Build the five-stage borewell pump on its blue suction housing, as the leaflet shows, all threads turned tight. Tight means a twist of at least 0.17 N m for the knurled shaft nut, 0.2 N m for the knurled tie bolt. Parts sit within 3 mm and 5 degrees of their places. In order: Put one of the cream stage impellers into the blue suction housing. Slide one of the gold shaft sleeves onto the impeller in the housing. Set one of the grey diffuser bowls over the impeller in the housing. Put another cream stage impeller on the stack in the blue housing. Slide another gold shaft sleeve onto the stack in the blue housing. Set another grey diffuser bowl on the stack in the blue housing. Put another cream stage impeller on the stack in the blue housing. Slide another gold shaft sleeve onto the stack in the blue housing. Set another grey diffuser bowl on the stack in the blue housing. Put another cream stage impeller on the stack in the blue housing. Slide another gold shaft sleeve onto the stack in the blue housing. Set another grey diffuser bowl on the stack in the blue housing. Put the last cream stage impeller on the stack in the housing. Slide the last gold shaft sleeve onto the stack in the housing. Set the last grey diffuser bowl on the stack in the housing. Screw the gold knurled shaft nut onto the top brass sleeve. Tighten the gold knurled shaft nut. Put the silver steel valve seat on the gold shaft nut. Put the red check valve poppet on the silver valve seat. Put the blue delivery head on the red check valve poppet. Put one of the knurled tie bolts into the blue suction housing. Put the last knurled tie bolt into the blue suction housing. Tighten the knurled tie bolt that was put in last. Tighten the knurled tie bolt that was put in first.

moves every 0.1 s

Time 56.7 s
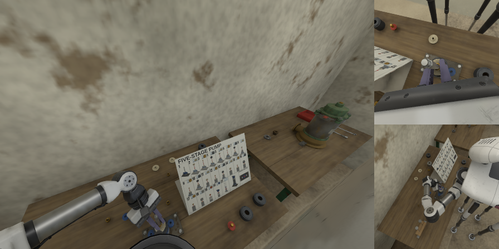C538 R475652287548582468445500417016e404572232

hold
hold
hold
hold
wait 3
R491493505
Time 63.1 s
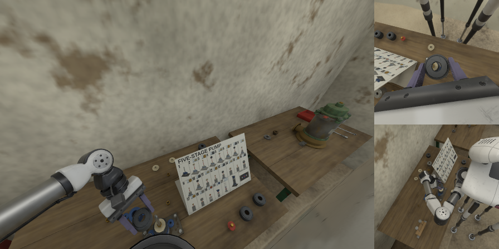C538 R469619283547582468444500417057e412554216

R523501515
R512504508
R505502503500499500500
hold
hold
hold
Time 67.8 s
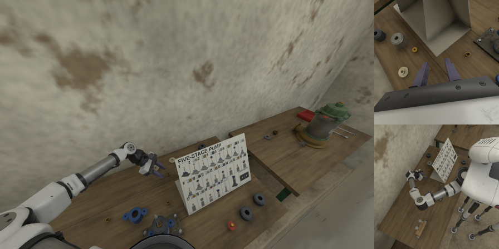C538 R469659349567574498498499400034e406590267

R509517557501485498500
R510518556501486498500e515516535
R511520554501486498500e517515536
R511522551501487499500
R509519540501490499500
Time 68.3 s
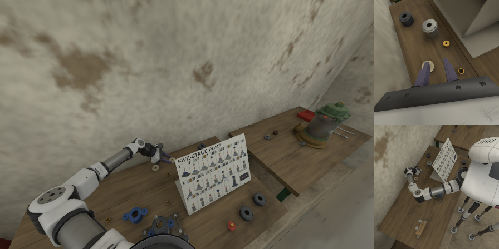C538 R474669377569571515522499402034e413599284

R507514528501493500500
R503508514
hold
hold
R501500500
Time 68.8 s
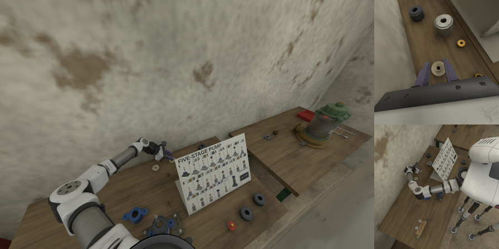C538 R476672384568571520528500404034e417602289

hold
hold
hold
R500507500
R500514501
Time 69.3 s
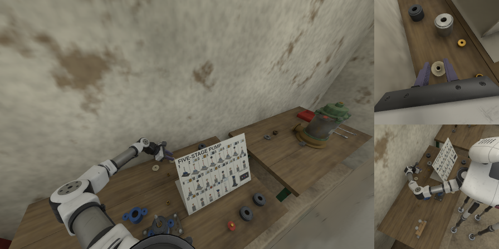C538 R476674384568571520528500404034e417602289

R501517501
R500514501
R500508500
R500503500
hold
R500500500500500500466
hold
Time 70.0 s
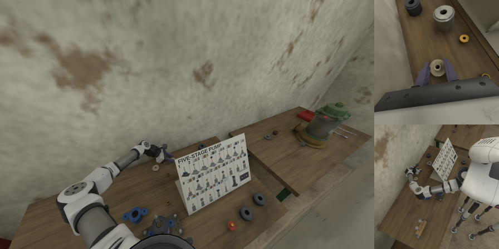C538 R476679385568571520528500404034e418606290

hold
hold
hold
hold
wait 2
R499489495500502500500
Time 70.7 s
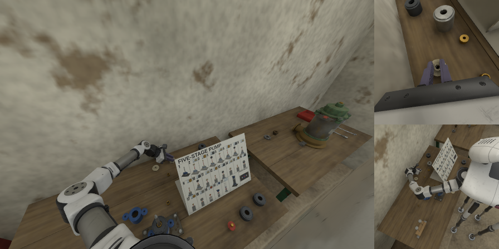C538 R476679385568571520528500404016e418606290

R498477488500504500500
R497469473500509500500
R497469458500515499500
R495469450500518499500
R495469448499519499500
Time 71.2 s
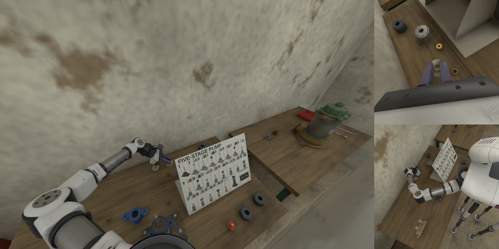C538 R474664367570571506507501400016e412598281

R495469447499518500500
R495468448499518500500
R495468448500518499500e489477474
R495468448499518499500e491479475
R494467448499518499500e492478474
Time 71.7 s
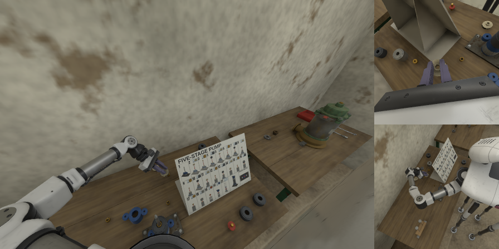C538 R472648341569571484477500403016e406587267

R494467449499518500500
R493467449500519500500
R493467449500519499500
R494467449499519499500
R494468449499519499500
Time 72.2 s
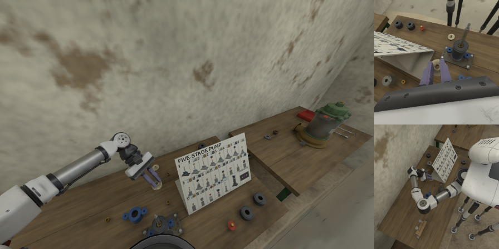C538 R469630315560571463448500415016e403576253

R495469449499519500500e500478475
R496472450499518500500
R497479458499514500500
R499487470499510499500
R500493484500506499500
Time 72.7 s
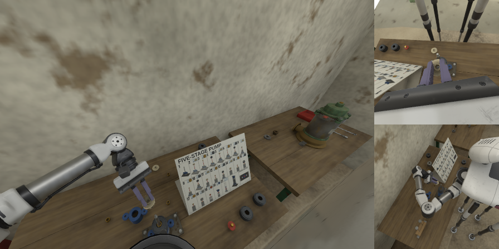C538 R468620294550571450429500430016e404569241

hold
hold
hold
hold
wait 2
R508500491
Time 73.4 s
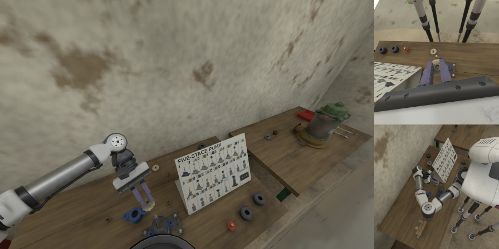C538 R468620294549571449428500431016e404569241

R517501482
R519505480e501498491
R515509485
R508512491
R503514496
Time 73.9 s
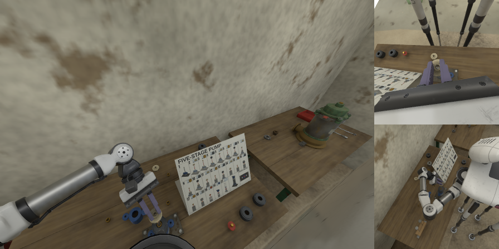C538 R475624286549571449428500431016e404570237

R500515500
R500517501500501500500
R500523501
R500530500
R500540500
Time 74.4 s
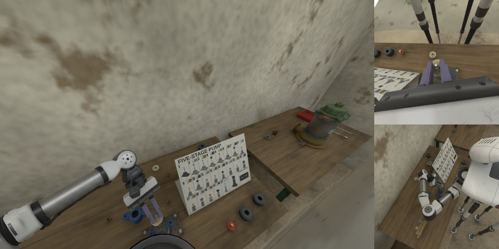C538 R475634287549570448427500431017e403576239

R500544500e499519505
R500539500
R500531499
R500523500
R500518500
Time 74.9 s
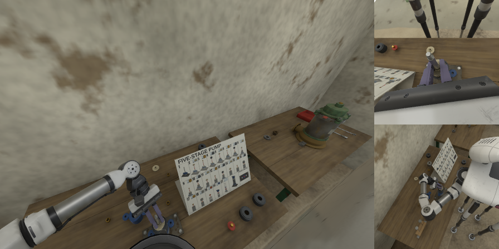C538 R475648286549570448427501431016e403583241

R500513500
hold
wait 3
R500504499
R500499499501500502516
R500498499
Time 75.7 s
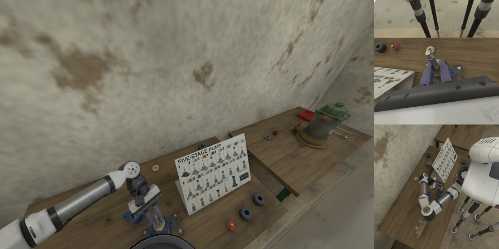C538 R475648286549570448427500431016e403583240

hold
hold
hold
hold
hold
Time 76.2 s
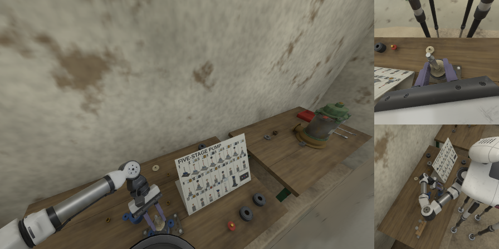C538 R475647286548571448427500431032e403583240

hold
R493492508
R484487515
R469492518501500501500
R456504515502501502500
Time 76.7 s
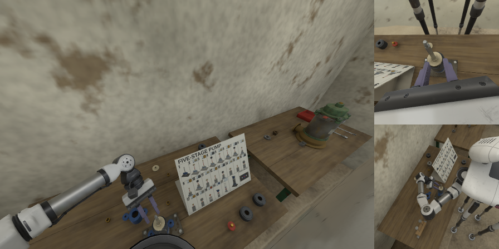C538 R466644291548572449427500431032e403581241

R449514511503501502500
R449520508503501503500
R450523506503501503500
R450524505503501503500
R450526504503501503500
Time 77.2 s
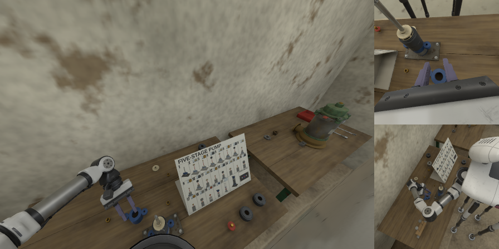C538 R440654295544576452426500433032e403583237

R450526504503501503500
R451527504503501503500
R452528504503501503500
R453529504503501504500
R456528504503501503500
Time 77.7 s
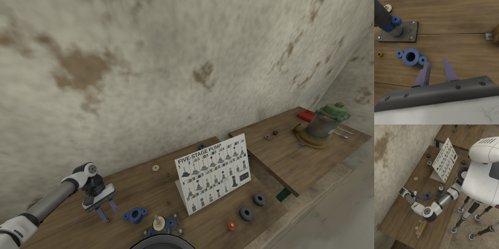C538 R415668297540580456425500433032e403588239

R466524503502501502500
R477518501502501502500
R489510500501500502500
hold
hold
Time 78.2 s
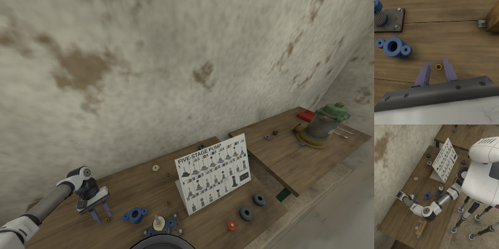C538 R407674297538582457425500434032e403592241

hold
hold
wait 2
R500508500
R500516500
R500520500
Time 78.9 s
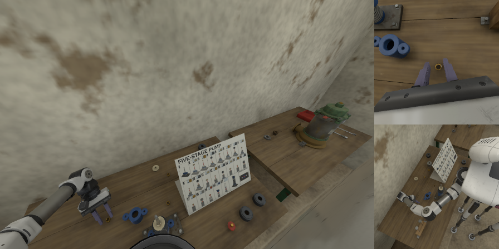C538 R407678297538582457425500434032e403593242

R499517499
R500510499
hold
R500500500
R500500500500500500468
hold
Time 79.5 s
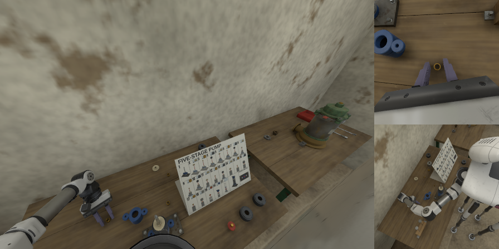C538 R407682297538582457425500434032e404596242

hold
hold
hold
hold
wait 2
R502489500
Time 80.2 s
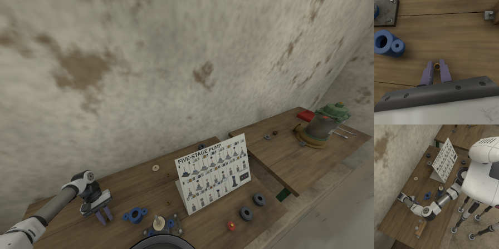C538 R407682297538582457425500434016e404596242

R507476500
R519466499
R531464498
R538462497
R539463496
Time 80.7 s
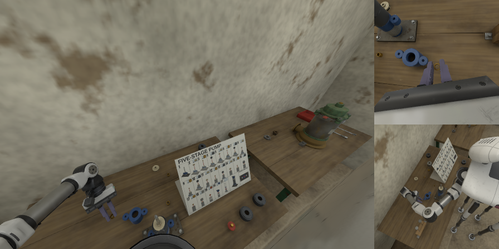C538 R420664296537582457425500434016e403587237

R540463496500500499500
R541463497
R541463497e501478496
R541464497
R540464497
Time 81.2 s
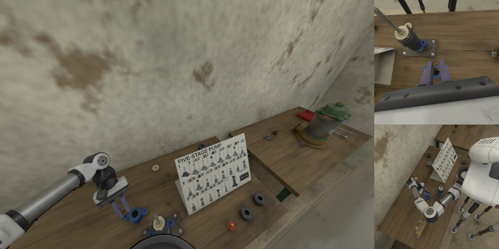C538 R441645295537582457425500434016e404576233

R541464497
R541464496
R542465496
R542467495
R540470495e502483508
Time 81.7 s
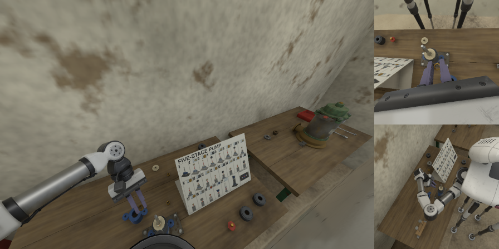C538 R462628292537582457425500434016e404567235

R533477495e502485507
R524485496
R513493498
hold
hold
hold
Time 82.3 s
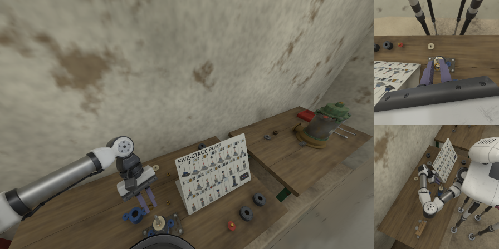C538 R471622291538582457425500434016e405563237

hold
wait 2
R508501491
R514503484
R512508485
R506512493
